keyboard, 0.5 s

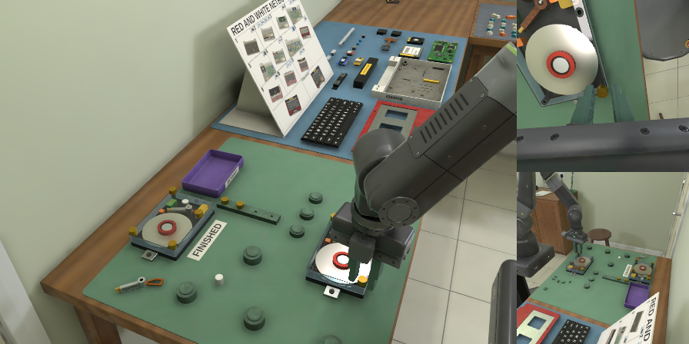R 159 571 489, 0 100 0, 82 0 -57, 21. Base. Camera 616, -1 59 81, 100 2 0

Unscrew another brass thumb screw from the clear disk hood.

> e64
